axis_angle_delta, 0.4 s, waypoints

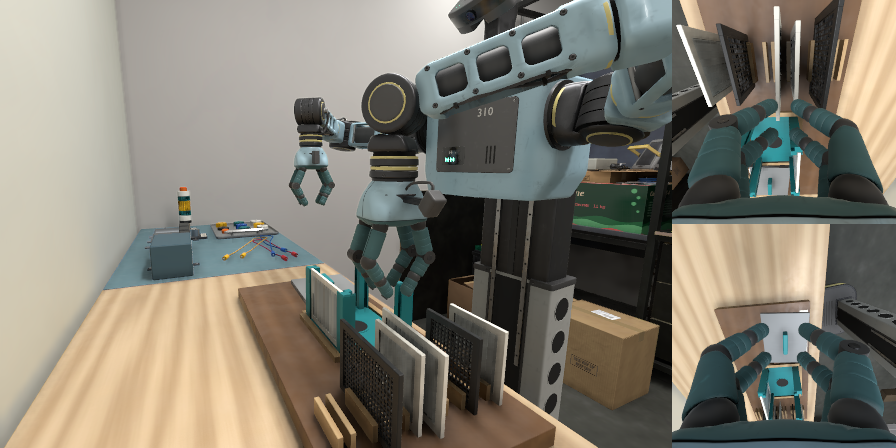R 352 -300 1088, 0 1 -100, -98 18 1, 30, tips 19 -23 131, 19 23 131, -19 23 131, -19 -23 131. L 465 163 1024, 0 -1 -100, 99 -14 0, 12, tips 19 14 131, 19 -14 131, -19 -14 131, -19 14 131. Base. Camera 743 501 1174, -49 -85 -17, -87 50 0

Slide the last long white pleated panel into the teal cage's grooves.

right position: 0.0 0.1 0.0; rotation: -0.99 0.06 0.14 0.1; gripper: 3.0; thumb: 0.0 0.1 0.0; index: 0.0 0.0 0.0; middle: 0.0 0.0 0.0; ring: 0.0 0.0 0.0
left position: -0.4 5.4 -1.5; rotation: 0.61 0.06 -0.79 1.0; gripper: 1.2; thumb: 0.0 0.0 0.0; index: 0.0 0.0 0.0; middle: 0.0 0.0 0.0; ring: 0.0 0.0 0.0
base: 0.0 0.0 0.0
